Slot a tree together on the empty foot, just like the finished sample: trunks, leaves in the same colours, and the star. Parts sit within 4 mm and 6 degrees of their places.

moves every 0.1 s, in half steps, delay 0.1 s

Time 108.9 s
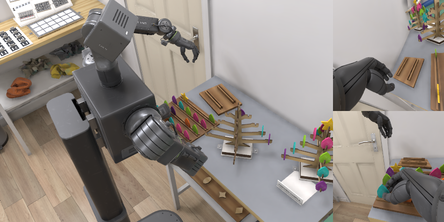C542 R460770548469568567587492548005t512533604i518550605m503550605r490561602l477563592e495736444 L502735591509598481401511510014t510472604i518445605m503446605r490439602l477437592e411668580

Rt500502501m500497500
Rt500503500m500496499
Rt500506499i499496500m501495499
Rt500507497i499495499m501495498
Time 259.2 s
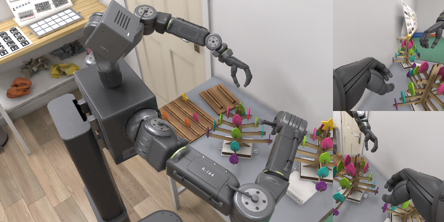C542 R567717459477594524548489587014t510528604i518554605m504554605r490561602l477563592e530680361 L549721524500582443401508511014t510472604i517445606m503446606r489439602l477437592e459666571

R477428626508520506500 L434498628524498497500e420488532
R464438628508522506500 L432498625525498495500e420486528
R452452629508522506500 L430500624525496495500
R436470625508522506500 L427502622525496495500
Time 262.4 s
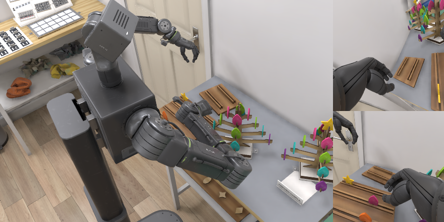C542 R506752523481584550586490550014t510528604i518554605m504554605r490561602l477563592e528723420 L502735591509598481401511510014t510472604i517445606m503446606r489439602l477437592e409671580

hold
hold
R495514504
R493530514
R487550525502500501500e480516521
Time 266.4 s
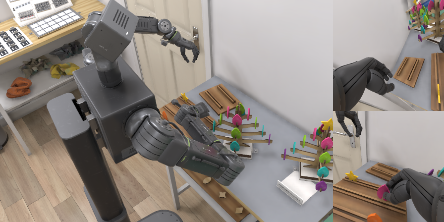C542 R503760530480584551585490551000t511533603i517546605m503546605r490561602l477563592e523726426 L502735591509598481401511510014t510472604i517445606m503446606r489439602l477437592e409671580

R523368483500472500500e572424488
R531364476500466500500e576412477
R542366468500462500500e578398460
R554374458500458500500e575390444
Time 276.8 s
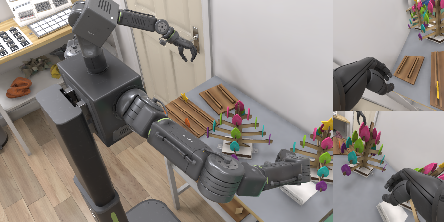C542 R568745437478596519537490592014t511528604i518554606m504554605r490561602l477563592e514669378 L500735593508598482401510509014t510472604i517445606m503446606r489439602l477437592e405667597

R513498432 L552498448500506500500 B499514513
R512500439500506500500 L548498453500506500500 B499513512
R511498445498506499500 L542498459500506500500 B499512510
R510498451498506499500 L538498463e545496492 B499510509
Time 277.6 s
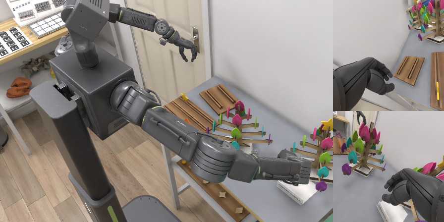C542 R569745436478596519538490592014t511528604i518554606m504554605r490561602l477563592e511667390 L500735592509598482401510510014t510472604i517445606m503446606r489439602l477437592e405665602

B500502502
L503498495
hold
hold
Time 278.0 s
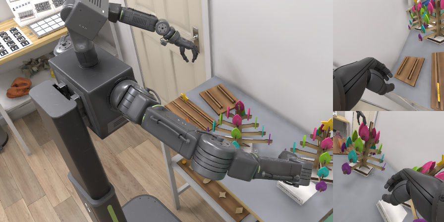C542 R569745435478596519538490592014t511528604i518554606m504554605r490561602l477563592e511667391 L501735591509598482401510509014t510472604i517445606m503446606r489439602l477437592e406665602

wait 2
L496500500
R497500501e504498505 Le504498500
Re508494506 Le507494499
Re509488509 Le510490498
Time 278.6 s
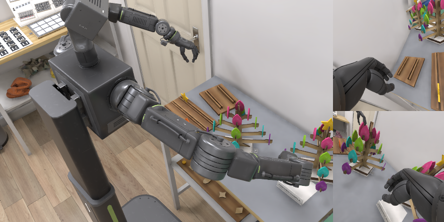C542 R569745435478596519538490592014t511528604i518554606m504554605r490561602l477563592e511667391 L501735591509598482401511509014t510472604i517445606m503446606r489439602l477437592e406665602

Re509488509 Le510488498
R496498500e509488509 Le510488498
Re507490508 Le509490500
R496496500e505492507 L497498501e506494497
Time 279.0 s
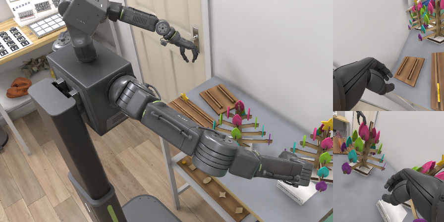C542 R569745435478596519538490592014t511528604i518554606m504554605r490561602l477563592e512665392 L501735591509598482401510510014t510472604i517445606m503446606r489439602l477437592e407663602

Re504496505
hold
hold
hold
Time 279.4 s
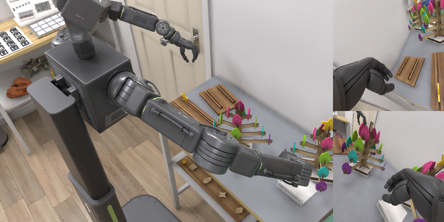C542 R569745435478596519538490592014t511528604i518554606m504554605r490561602l477563592e513663393 L501735591509598482401511510014t510472604i517445606m503446606r489439602l477437592e408662602

R489494494
R481494490e488494489
R473494488
R470494489
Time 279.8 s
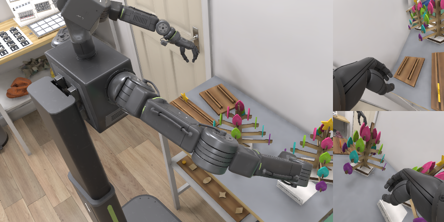C542 R568745434478596519538490592014t511528604i518554606m504554605r490561602l477563592e512663392 L501735591509598482401511510014t510472604i517445606m503446606r489439602l477437592e408662602

R457480500
R444464520e458478464
R444442554e454482462
R453426584e462484473
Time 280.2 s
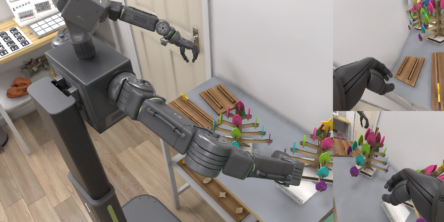C542 R561742434478596519538491592014t511528604i518554606m504554605r490561602l477563592e508660388 L501735591509598482401510510014t510472604i517445606m503446606r489439602l477437592e408662602

R458414597499490493500
R455408598498482487500
R442402589496476482500
R431398579497478485500
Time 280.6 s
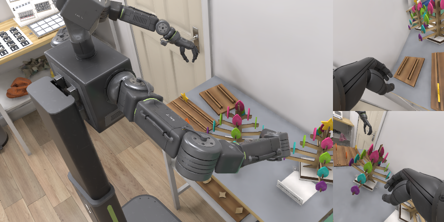C542 R554729449481597517532490594014t511528604i518554606m504554605r490561602l477563592e502656384 L501735591509598482401511509014t510472604i517445606m503446606r489439602l477437592e408662602

R422398565498484487500
R421404555
R426414547
R434428540
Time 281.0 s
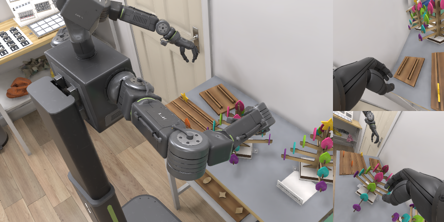C542 R543713460486598513524490597014t511528604i518554606m504554605r490561602l477563592e496651381 L501735591509598482401511510014t510472604i517445606m503446606r489439602l477437592e408662602

R444446534
R454462528
R467478519 L498498499
hold
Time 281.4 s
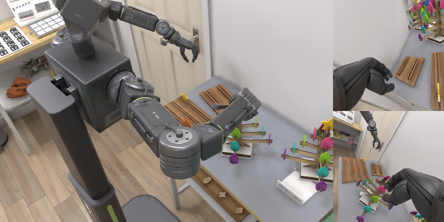C542 R534704465486598514523490597014t511528604i518554606m504554605r490561602l477563592e492647380 L501735591509598482401511509014t510472604i517445606m503446606r489439602l477437592e408662602

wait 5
R496498500
hold
hold
R496498500
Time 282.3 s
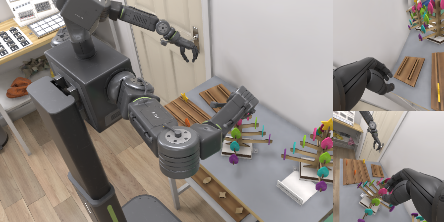C542 R533704466486598514523490597014t511528604i518554606m504554605r490561602l477563592e491646380 L501735591509598482401511509014t510472604i517445606m503446606r489439602l477437592e408662602

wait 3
R498498499e503512499
Re502526496
R501498498e501540494
R501500498e501540494
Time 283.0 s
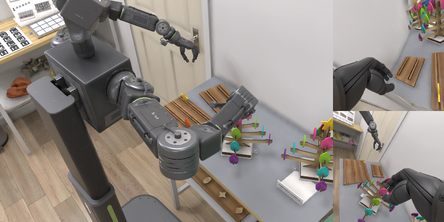C542 R533704466486598514523490597014t511528604i518554606m504554605r490561602l477563592e491648379 L501735591509598482401511509014t510472604i517445606m503446606r489439602l477437592e408662602

Re502528496
R498500499499500502500
hold
hold
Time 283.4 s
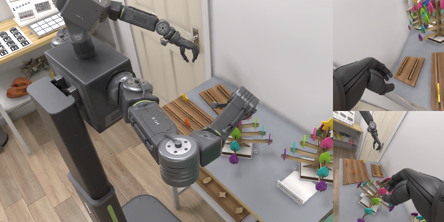C542 R534704465486598514523490597014t511528604i518554606m504554605r490561602l477563592e491653379 L501735591509598482401511509014t510472604i517445606m503446606r489439602l477437592e408662602

hold
R480498494
R464498492
R450498514502502501500
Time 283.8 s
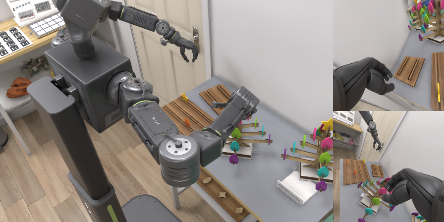C542 R533704465485598514523490597014t511528604i518554606m504554605r490561602l477563592e491653379 L501735591509598482401511509014t510472604i517445606m503446606r489439602l477437592e408662602

R447498544504506502500
R460498585506512506500
R475500616507516508500
R488504634510522512500
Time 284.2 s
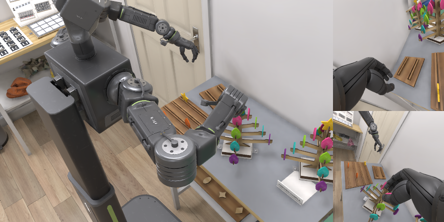C542 R526704470485598515526489596014t511528604i518554606m504554605r490561602l477563592e491651379 L501735591509598482401511509014t510472604i517445606m503446606r489439602l477437592e408662602

R493508641512526515500
R487518640514530516500
R480528636516532517500
R471542632517534516500
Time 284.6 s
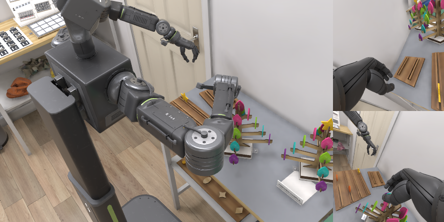C542 R525706492479595521539488591014t511528604i518554606m504554605r490561602l477563592e508657389 L502735591509598482401510509014t510472604i517445606m503446606r489439602l477437592e408662602

R462554627517534516500
R455566619516536517500e569590604
R449574613516536517500e556596609
R443582603516536517500
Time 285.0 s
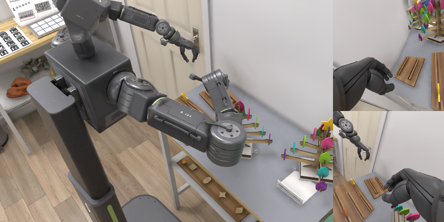C542 R520713513475591532556486582014t511528604i518554606m504554605r490561602l477563592e522670404 L501735591509598482401511509014t510472604i517445606m503446606r489439602l477437592e408662602

R440588597516536517500
R437592593516536517500
R437592593516534517500
R438592592515532515500
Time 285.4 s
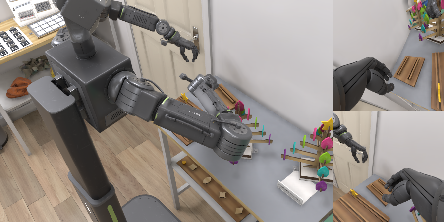C542 R511727529473586544572487569014t511528604i518554606m504554605r490561602l477563592e526687421 L501735591509598482401511509014t510472604i517445606m503446606r489439602l477437592e408662602

R439590590511530513500e456620601
R444582584510526512500
R450574578507520508500
R459562569506514506500
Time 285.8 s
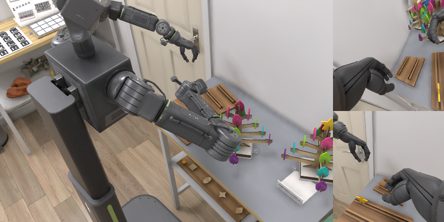C542 R502741544474580554583489555014t511528604i518554606m504554605r490561602l477563592e520707436 L501735591509598482401511509014t510472604i517445606m503446606r489439602l477437592e408662602

R466552561503510504500
R474542550
R480532537
R488520523
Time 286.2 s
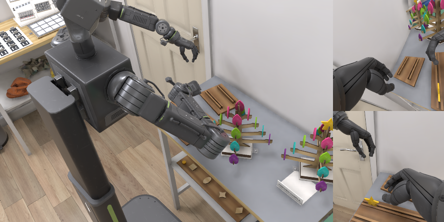C542 R496750555475578558586491550014t511528604i518554606m504554605r490561602l477563592e513716447 L501735591509598482401511509014t510472604i517445606m503446606r489439602l477437592e408662602

hold
hold
hold
hold
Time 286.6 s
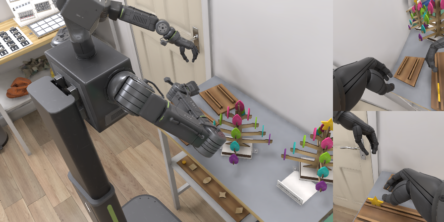C542 R495752558475578558587491549014t511528604i518554606m504554605r490561602l477563592e511718450 L501735591509598482401511509014t510472604i517445606m503446606r489439602l477437592e408662602

hold
hold
R501498498
R502498496
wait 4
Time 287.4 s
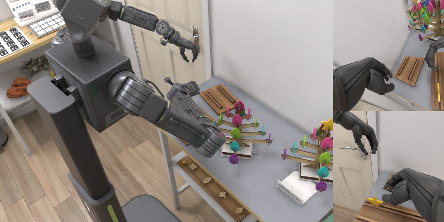C542 R495752558475578558587491549014t511528604i518554606m504554605r490561602l477563592e511718449 L501735591509598482401511509014t510472604i517445606m503446606r489439602l477437592e408662602

R494514508e498502512
R490530519e490508524
R484548530
R482560538
R482564534
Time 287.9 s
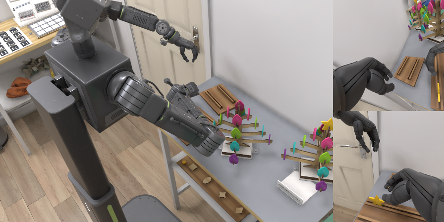C542 R494756560475578558587491549014t511528604i518554606m504554605r490561602l477563592e510719452 L501735591509598482401511509014t510472604i517445606m503446606r489439602l477437592e408662602

R485562528
R491552518
R494540511
R495524504
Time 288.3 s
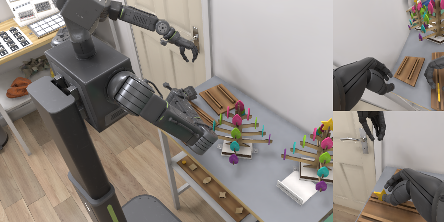C542 R492766566475578558587491549014t511528604i518554606m504554605r490561602l477563592e504723457 L501735591509598482401511509014t510472604i517445606m503446606r489439602l477437592e408662602

hold
hold
hold
hold
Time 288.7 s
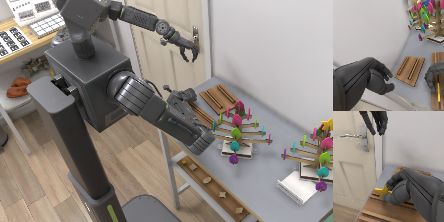C542 R491769566475578558587491549014t511528604i518554606m504554605r490561602l477563592e503724458 L501735591509598482401511509014t510472604i517445606m503446606r489439602l477437592e408662602

Rt501507499i500494500m500493500
hold
Rt501506500i500493500m500494500
hold
Rt500502500m500497500
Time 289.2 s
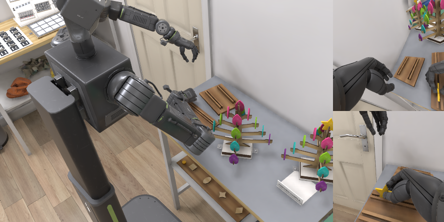C542 R491769566475578558587491549002t512534604i518548606m504548606r490561602l477563592e503724458 L501735591509598482401511509014t510472604i517445606m503446606r489439602l477437592e408662602

Rt500503499i500498499m500496499
Rt500505498i500500499m500495498
Rt501507497i500502500m500495498
Rt501508496i500501499m500495497
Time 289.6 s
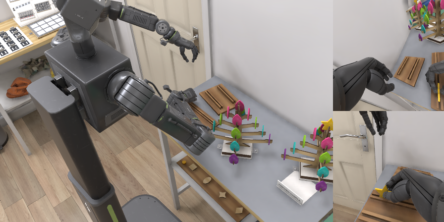C542 R491769566475578558587491549001t511534604i518548606m503547606r490561602l477563592e503724458 L501735591509598482401511509014t510472604i517445606m503446606r489439602l477437592e408662602

Rt501509496i500499499
hold
hold
R499494497
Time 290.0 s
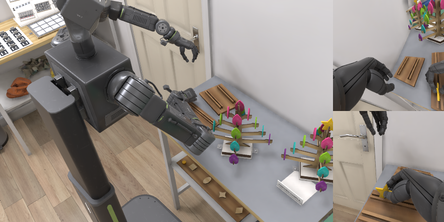C542 R491769566475578558587491549000t512536603i518549605m503548605r490561602l477563592e503724458 L501735591509598482401511509014t510472604i517445606m503446606r489439602l477437592e408662602

R499490497e509492505
R499484497
R499482497
R499478497
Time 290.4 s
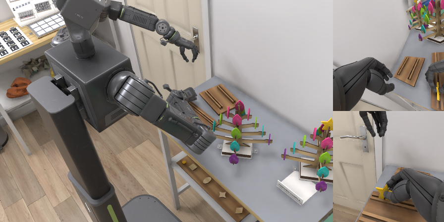C542 R491768566475578558587491549000t512536603i518549605m503548605r490561602l477563592e503724458 L501735591509598482401511509014t510472604i517445606m503446606r489439602l477437592e408662602

R499470497
R501446498t499499501i500494499m501499500
R501418498t498498502e530478502
R504388497e542466506
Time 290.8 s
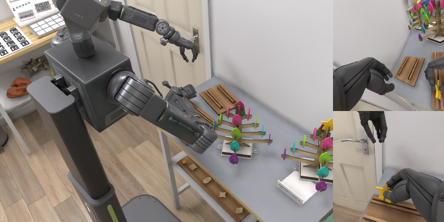C542 R491760566476578558587491549002t511533604i518547605m504547606r490561602l477563592e506722458 L501735591509598482401511509014t510472604i517445606m503446606r489439602l477437592e408662602

R506368497t499502501i499494499e547458509
R512356495500494500500t501505499m500498500e553448510
R515350492500490500500t502509497i499498500e558440510
R521348491500486500500e562430508
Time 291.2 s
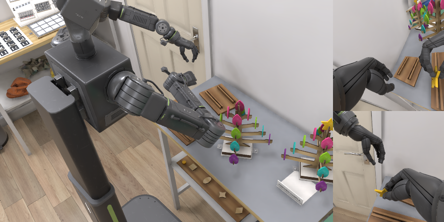C542 R493742566475578557586491550001t510532606i517544605m504547606r490561602l477563592e512717459 L501735591509598482401511509014t510472604i517445606m503446606r489439602l477437592e408662602

R531348489500482500500e564422502
R544354485500478500500t501503498i501506501m499499498e566412492
R559360479500476500500i502506501
R575376461500476500500t500501498i502506501m499499498
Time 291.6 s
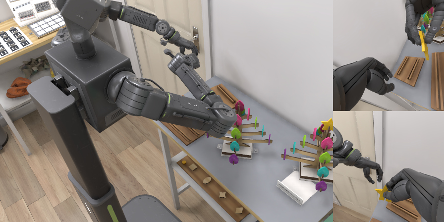C542 R499716564469578554580491559002t511534604i518551607m503548605r490561602l477563592e524702458 L501735591509598482401511509014t510472604i517445606m503446606r489439602l477437592e408662602

R587394442502474501500t500501498i502504500m500498498
R596418422502474501500t500502498i500498499m500497498
R601438404502474501500t501503498i499494498m501497499
R600456392500474500500
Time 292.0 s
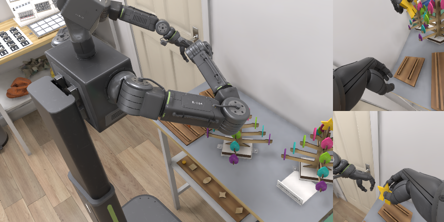C542 R512703556462578550572491569002t512535602i519553607m503546604r490561602l477563592e530692449 L501735591509598482401511509014t510472604i517445606m503446606r489439602l477437592e408662602

R597470384500472500500e499428366
R595482381502472501500i499496500m500501502
R594488378502474501500
R593494375503474499500i499497499m500501502
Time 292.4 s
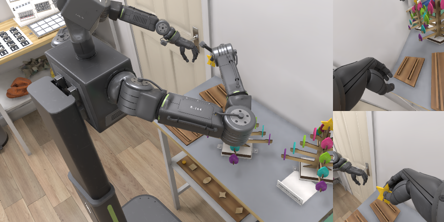C542 R527699537455578543561491579001t512534602i518549606m503547606r490561602l477563592e531680428 L501735591509598482401511509014t510472604i517445606m503446606r489439602l477437592e408662602

R590496373503474499500
R584498370503476499500i500499499m500498500
R579498368502476501500m500496498
R568498366500478500500
